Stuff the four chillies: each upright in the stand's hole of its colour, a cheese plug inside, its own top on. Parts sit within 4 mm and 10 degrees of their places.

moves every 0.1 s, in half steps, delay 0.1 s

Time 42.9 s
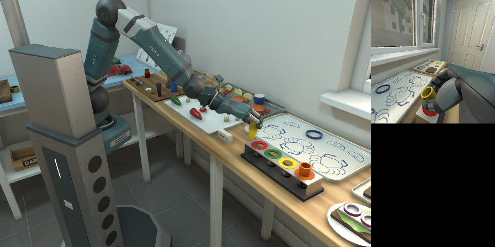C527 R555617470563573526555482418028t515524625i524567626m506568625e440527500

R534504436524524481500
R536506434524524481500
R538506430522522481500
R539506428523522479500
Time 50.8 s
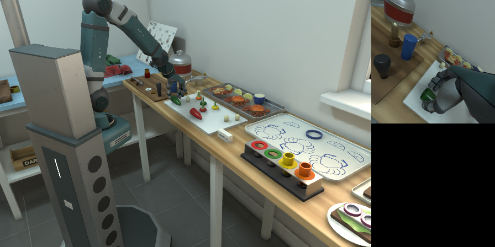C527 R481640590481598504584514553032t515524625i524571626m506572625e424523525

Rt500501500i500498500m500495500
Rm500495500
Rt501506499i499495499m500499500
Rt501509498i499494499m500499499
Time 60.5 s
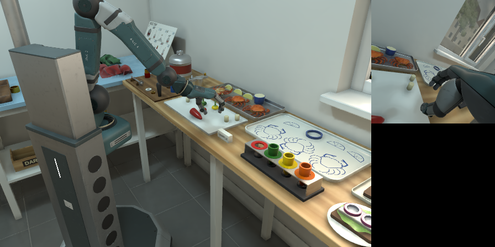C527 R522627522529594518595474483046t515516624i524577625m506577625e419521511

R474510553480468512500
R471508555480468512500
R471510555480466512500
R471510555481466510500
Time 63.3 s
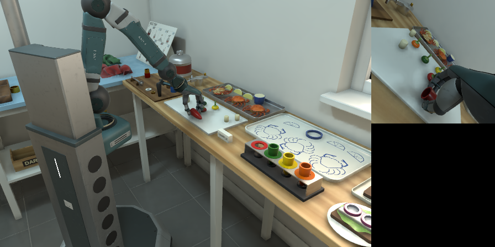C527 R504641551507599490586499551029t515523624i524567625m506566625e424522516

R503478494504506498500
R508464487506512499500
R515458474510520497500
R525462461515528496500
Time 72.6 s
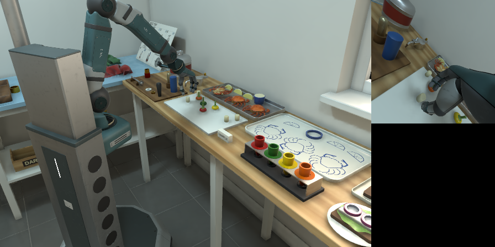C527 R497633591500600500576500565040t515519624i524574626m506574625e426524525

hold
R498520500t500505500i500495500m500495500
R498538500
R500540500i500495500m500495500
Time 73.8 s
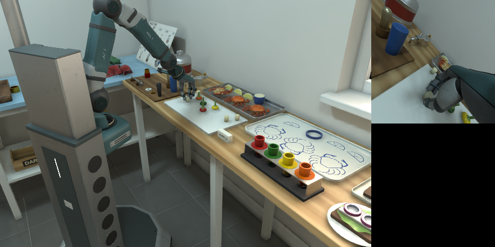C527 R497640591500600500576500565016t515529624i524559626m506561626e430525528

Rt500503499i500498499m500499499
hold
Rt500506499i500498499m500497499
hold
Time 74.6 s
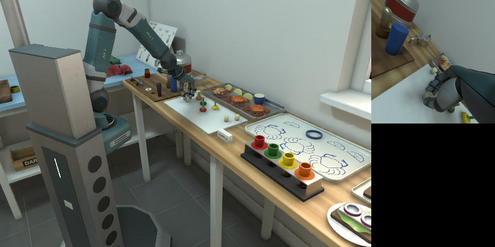C527 R497640591500600500576500565013t515530624i524557626m507559625e430525528

R511462479500506500500
R522456454500512500500
R537460430500518500500
R545466411500524500500
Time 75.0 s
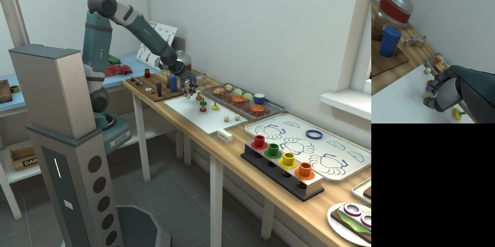C527 R500632585500600500580500560013t515530624i524557626m507559625e425523522

R550470403500526500500
R550474401498526500500
R552478399498526500500
R552480397498528500500
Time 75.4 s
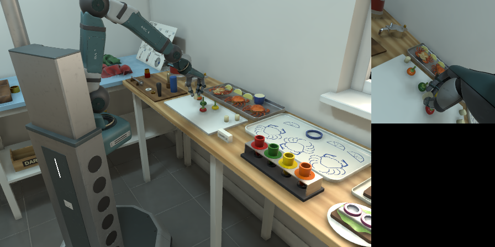C527 R508627568500600501588500547013t515530624i524557626m507559625e422522517

R553480395500528500500
R553482393498528500500t501504499i499497499
R553486393498528500500
R553486395498526500500
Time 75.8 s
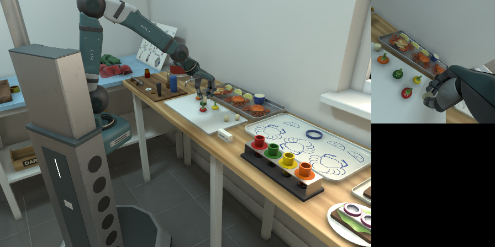C527 R520623546500600500596500527013t515530624i524557625m507559625e422522514

R553486395498526500500
R553488393498526500500
R551490391498526500500
R551490393498524500500
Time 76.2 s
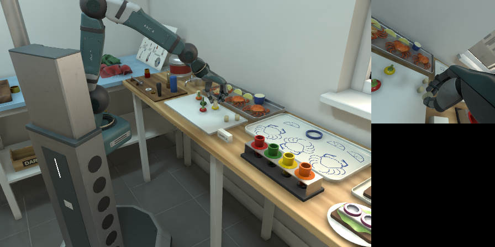C527 R530620526500600501600500509013t515530624i524557625m507558625e427523512

R551490393498522498500
R551492395498522498500
R551494393500522500500
R551494393500520500500
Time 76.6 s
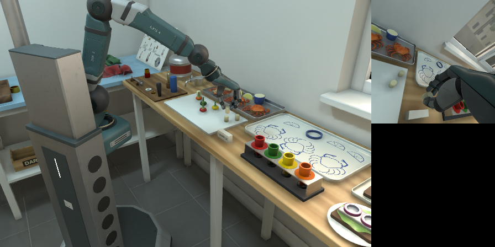C527 R540618505500600500600500493013t515530624i524557625m507558625e434525508

R551496393498520500500
R551498395498518498500
R548502397498518498500
R546504403500516500500
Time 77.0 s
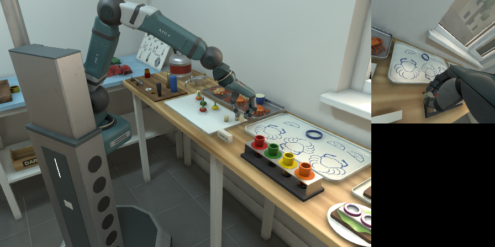C527 R550617485500600500598500479013t515530624i524557625m507558625e444528503

R541506412500514500500
R532510431498510500500
R522512452498506498500
R511508475
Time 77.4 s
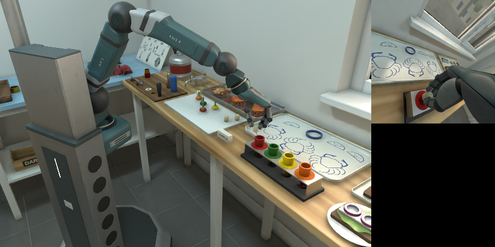C527 R558619469499600500596501471013t515530624i524557625m507558625e452533497

hold
hold
R498498498
hold
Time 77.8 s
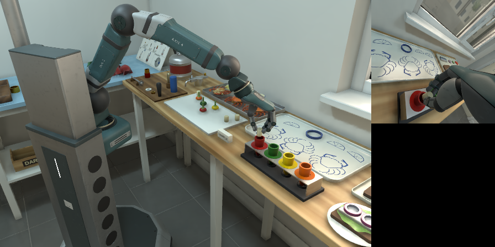C527 R559620467500600500595500470013t515530624i524557625m507558625e452534497

R500500500
R502506500
R504520498
R506526499
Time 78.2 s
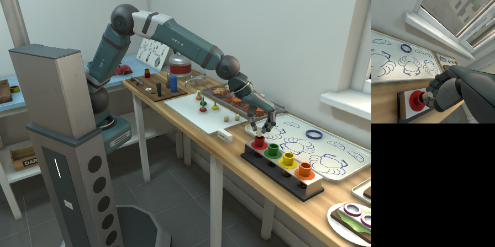C527 R559620467500600500595500470013t515530624i524557625m507558625e452534497

R504526500
R500516500
R498508500
hold
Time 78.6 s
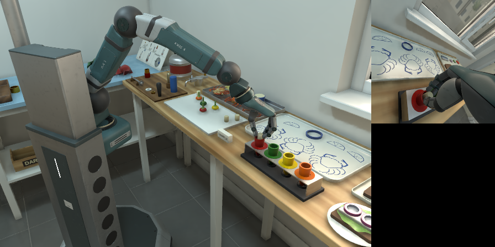C527 R560625467500600500595500470013t515530624i524557625m507558625e454535496

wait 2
R500498500t500502500i500499500m500499500
Rt499500500i500499500m500499500
R500498500t500498500i500502500m500502500
R500498500t500496500i500504500m500505500
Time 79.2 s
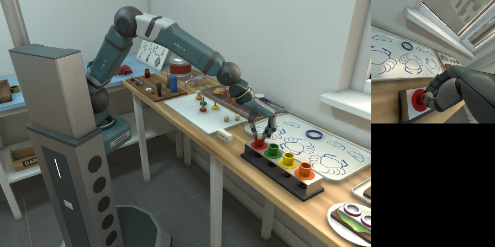C527 R560625466500600500595500470013t515529624i524557626m507559626e454535496

R500494500t500491500i500514500m500513500
R500488504t500493500i500512500m500510500
R494478519500498500500t500498500
R485470541500494500500
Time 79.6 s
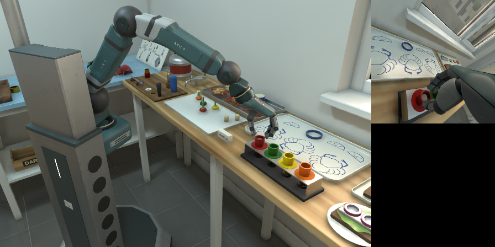C527 R560624467500600500595500470031t515522625i524567626m507569626e454535496

R475472572500488500500
R469480595500484500500
R465490609500482500500
R463496612500480500500
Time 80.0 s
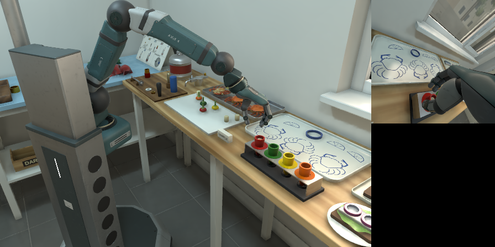C527 R554618482501600500598499479032t515523624i524570626m507570626e445529503

R462500614502480502500
R464502615502478502500
R464504615500478500500
R462506616500476500500
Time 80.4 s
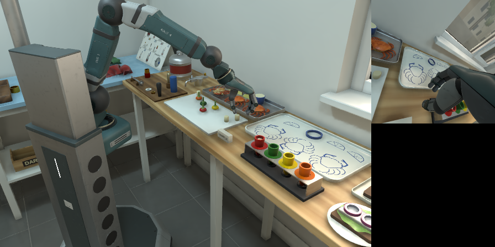C527 R547618505500600500600500494032t515523624i524570626m507570626e438526509

R462506618502476500500
R464506617502476502500
R464508617502476502500
R462510616500474500500
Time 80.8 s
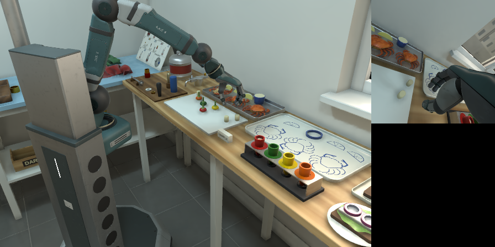C527 R540619525500600500600500508032t515523624i524570626m507570626e434525512

R462510616500474500500
R462512618502474500500
R462512618502474500500
R460514618502474500500
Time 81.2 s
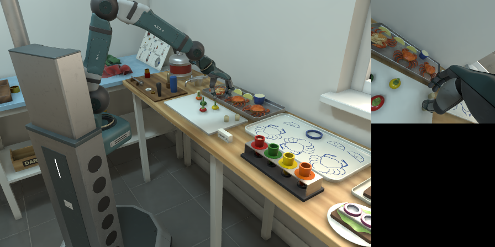C527 R533621547500600500596500527032t515523624i524570626m507570626e432524516

R460514616502474500500
R462516616502474500500
R462516616500474500500
R460518618500476502500
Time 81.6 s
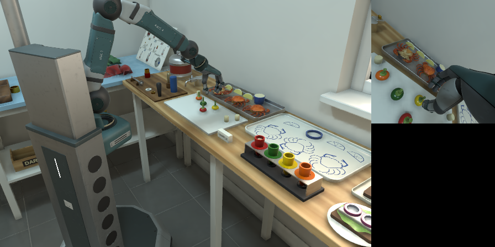C527 R524625573501600500589500546032t515523624i524570626m507570626e434525523

R460518618502476502500
R460520614502478500500
R463520608502478500500
R466520601500480500500
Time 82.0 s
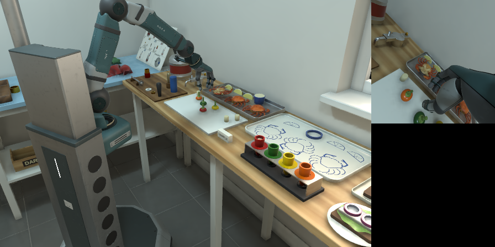C527 R517628593500600500581500559032t515523624i524570626m507570626e436527530

R472520579500484500500
R479518556502490500500
R489510529
R495504511
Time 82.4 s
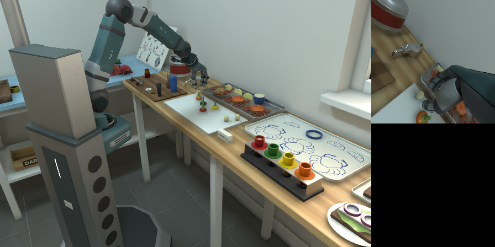C527 R512632609500600499574500567032t515523624i524570626m507570626e439531537

hold
hold
R500520500t500506500i500494500m500494500
R500538500
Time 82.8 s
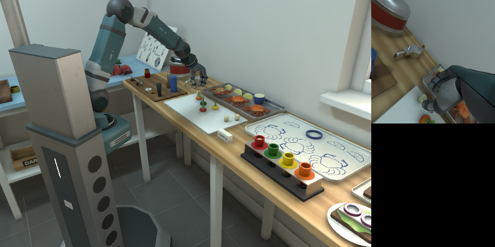C527 R512633610500600500574500568032t515524624i524570626m507570626e439531538

R500542500i500494500m500494500
R500528500t500505500i500494500m500494500
Rt500504500i500494500m500494500
R500504500t500504500i500494500m500494500
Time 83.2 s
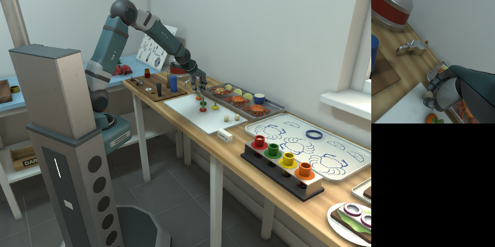C527 R511640610500600500574500568017t515530625i524562626m507562626e442533540

Rt500499500i500494500m500499500
Rt500503499i499498499m500498499
Rt500505498m500498498
Rt500507499i499499499m500496499
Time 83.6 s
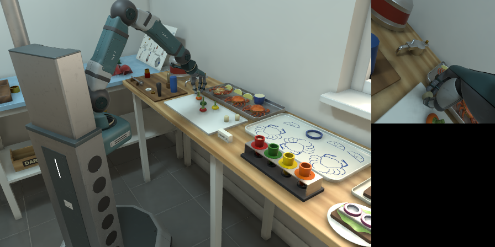C527 R511640610500600500574500568014t515530625i524559626m507560626e442533540

Rm500497499
hold
R500498500
R500492500
R502472496
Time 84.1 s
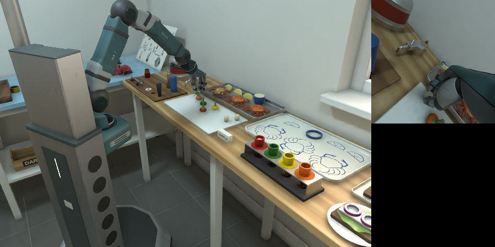C527 R511640610500600500574500568013t515532625i524559626m507560626e442533540

R506452487500502500500
R515438461500508500500
R524436434500514500500
R531446411500518500500
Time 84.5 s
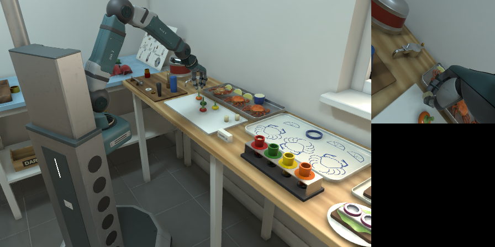C527 R513632607500600500575500566013t515532625i524559626m507560626e439530536

R536458400500520500500
R539470394498522500500
R541476390498524500500
R541480388500524500500
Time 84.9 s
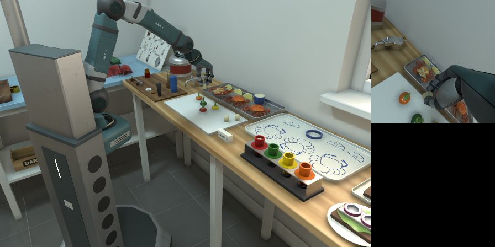C527 R519622588500600500584500555013t515532625i524559626m507560626e433526526

R541484388500524500500
R542488386498524500500
R542492386498526500500
R542494384500526500500
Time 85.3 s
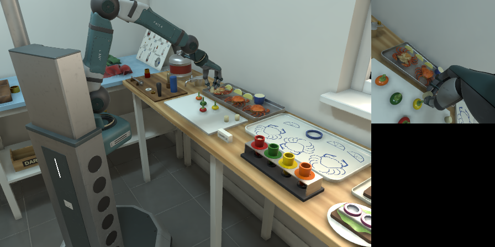C527 R527619566500600501592499540013t515532625i524559626m507560626e431524520

R542494384498526500500
R542496384498526500500
R542498384498526500500
R542498384498526500500
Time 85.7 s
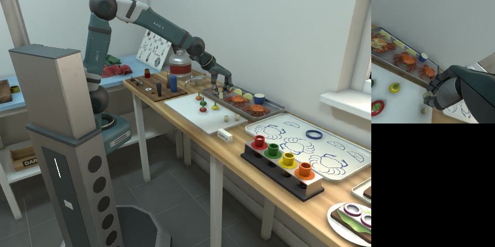C527 R536617541500600501598500520013t515532625i524559626m507560626e432524515

R542498384498524500500
R542502384498524500500
R542502384500524500500
R540502384500524500500
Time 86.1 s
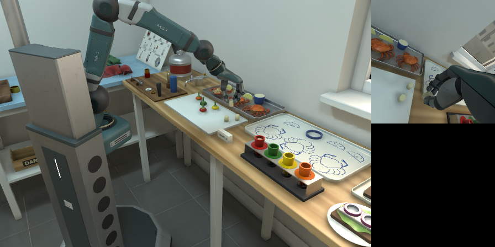C527 R544617518500600500600500503013t515532625i524559626m507560626e437525511

R540502384498522500500
R540504386498520500500
R540504386498520500500
R540504384500520498500
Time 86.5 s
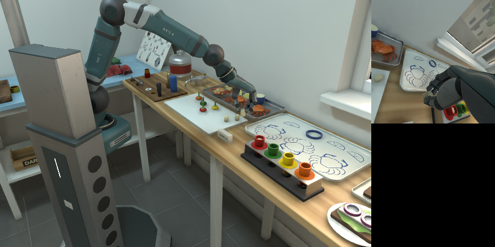C527 R551618499499600500599501489013t515532625i524559626m507560626e443528507

R538504386500520498500
R538506386500518500500
R537506388498518500500
R535506393498516498500
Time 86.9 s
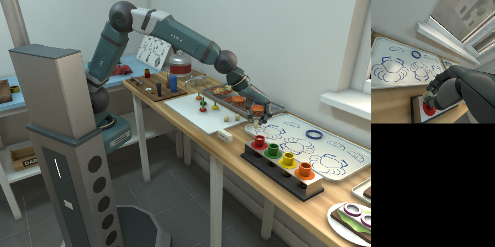C527 R559618476499600500597501475013t515532625i524559626m507560626e451533500

R532504403498514498500
R525502422500510500500
R519502444500508500500
R508502469
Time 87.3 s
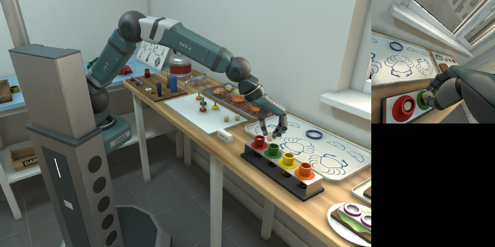C527 R566619457499600500594501465013t515532625i524559626m507560626e459539492

R501500488
hold
hold
R500512500
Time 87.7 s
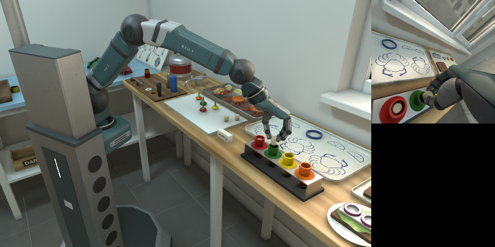C527 R567620453500600500593500464013t515532625i524559626m507560626e460541490

R502524500
R502528500
R500522500
hold
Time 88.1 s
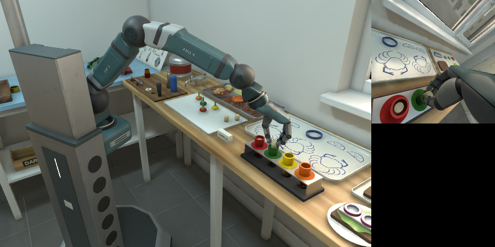C527 R567624453500600500593500464013t515532625i524559626m507560626e461542490

hold
R500500500
hold
Rt500504499
Rt500501500i500499500m500499500
Rt500499500i500501500m500501500
R500498500t500497500i500503500m500503500
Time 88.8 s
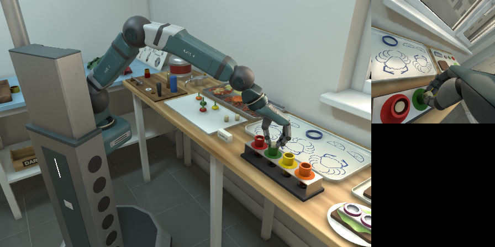C527 R567625453500600500593500464013t515531625i524559626m507560626e462542490

Rt500495500i500506500m500505500
R500494500t500490499i500511499m500511499
R500488504t500494500i500508500m500508500
R496476518500498500500
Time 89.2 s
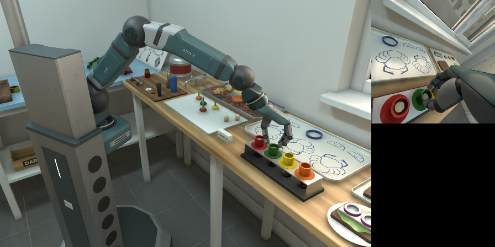C527 R567624453500600500593500464031t515523625i524569625m507569625e461541490

R492466535500494500500
R486470565500490500500t500501500
R481484590500486500500
R479498606500484500500
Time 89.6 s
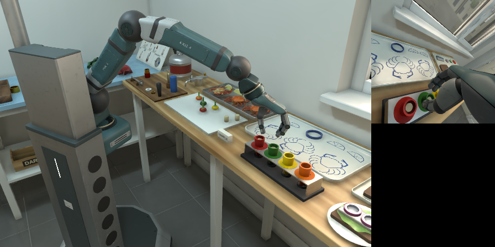C527 R565618465500600500595500470032t515523625i524570626m507570626e456537495

R479504608500482500500
R479510610500482500500
R479512612500482500500
R478516614500480500500
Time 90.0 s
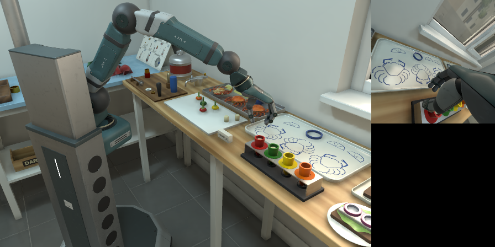C527 R561620484500600500598499481032t515524625i524570626m507570626e452533501

R479520612500480502500
R479522612502480500500
R479522612502480500500
R479524612500480500500
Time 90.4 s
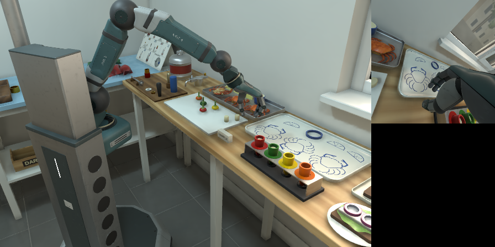C527 R556624509500600500600500497032t515524625i524570626m507570626e449530509

R479528610500478500500
R480530602500480500500
R481528592502484500500
R485524573502488500500
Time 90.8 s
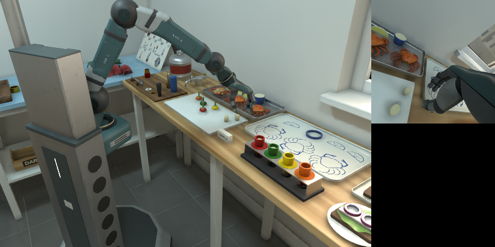C527 R552629527501600500600500510032t515524625i524570626m507570626e449530513

R490520551500490500500
R495512528
R499504512
R500500504
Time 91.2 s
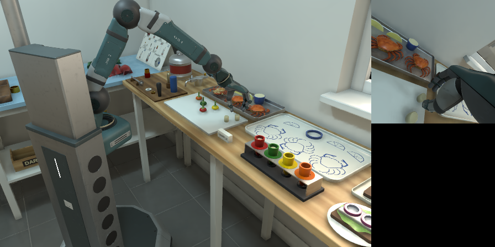C527 R551633536501600500599499515032t515524625i524570626m507570626e450531516

hold
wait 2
R500520500t500507500i500494500m499494500
R500538500
R500540500500500502500i500494500m500494500
